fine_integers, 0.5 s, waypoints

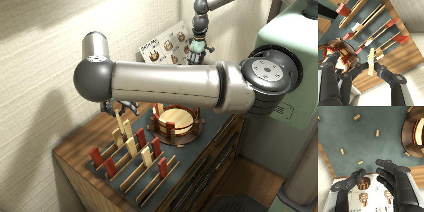R 562 -260 200, 0 0 -100, 3 100 0, 24, tips 0 -22 145, 23 20 146, 0 20 146, -23 20 146. L 556 301 266, -7 -8 -99, 65 75 -11, 5, tips 0 13 145, 23 -78 144, 0 -10 146, -23 -80 144. Base. Camera -62 683 951, 51 -52 -68, -74 -67 -5
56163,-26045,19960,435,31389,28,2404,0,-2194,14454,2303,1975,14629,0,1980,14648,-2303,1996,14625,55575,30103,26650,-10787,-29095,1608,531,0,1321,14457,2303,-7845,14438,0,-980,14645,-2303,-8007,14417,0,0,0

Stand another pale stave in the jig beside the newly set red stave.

56238,-26023,19921,431,31392,37,2420,0,-2208,14450,2303,1986,14624,0,2018,14642,-2303,2006,14619,47864,20406,26612,2308,-31450,1826,0,0,122,13931,2303,-7765,14455,0,933,13718,-2303,-7707,14517,-1,3,1
